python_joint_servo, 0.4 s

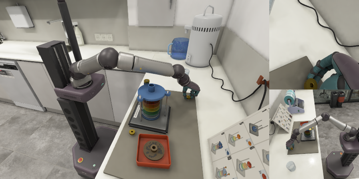R joints 17 65 48 56 -34 37 -16, 769 112 28, 2 2 -100, 84 54 2, 20, tips 15 25 125, 24 60 126, 6 60 125, -10 40 60, -21 39 55. Torso joints 726. Base. Camera 689 -626 567, -29 76 -57, 94 33 -5
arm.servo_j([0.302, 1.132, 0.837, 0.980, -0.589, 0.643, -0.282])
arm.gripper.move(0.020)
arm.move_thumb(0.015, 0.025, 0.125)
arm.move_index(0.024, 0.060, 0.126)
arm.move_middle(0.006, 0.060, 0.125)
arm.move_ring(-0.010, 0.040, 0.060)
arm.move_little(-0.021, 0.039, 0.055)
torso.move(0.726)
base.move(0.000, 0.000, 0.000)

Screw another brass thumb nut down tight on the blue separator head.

arm.servo_j([0.299, 1.048, 0.867, 0.924, -0.548, 0.766, -0.290])
arm.gripper.move(0.006)
arm.move_thumb(0.016, 0.042, 0.121)
arm.move_index(0.022, 0.051, 0.123)
arm.move_middle(0.006, 0.052, 0.122)
arm.move_ring(-0.010, 0.041, 0.058)
arm.move_little(-0.021, 0.040, 0.052)
